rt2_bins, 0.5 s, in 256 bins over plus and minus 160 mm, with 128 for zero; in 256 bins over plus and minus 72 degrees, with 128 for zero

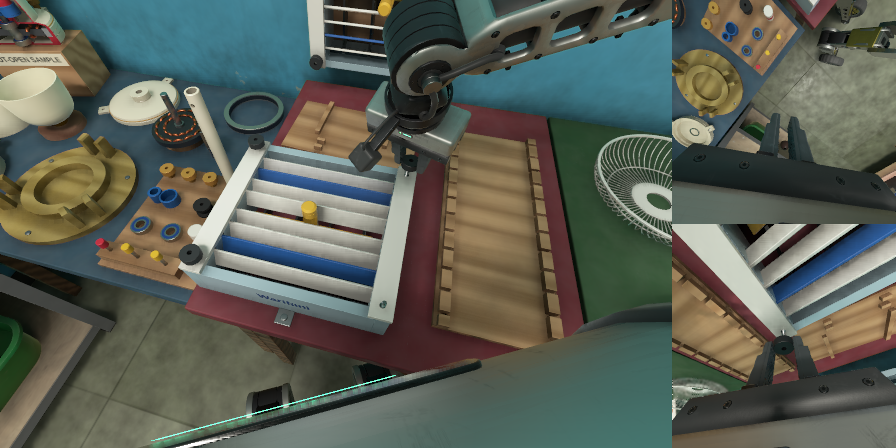R 400 -202 109, 24 -25 -94, 73 68 0, 26. L 340 349 277, 0 0 -100, -100 0 0, 13. Base. Head -13 57. Camera 108 -16 439, 52 -12 -84, -23 -97 0

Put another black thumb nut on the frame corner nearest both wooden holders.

0 130 128 122 128 128 128 255 128 128 128 128 128 128 226 128 128 128 128 128
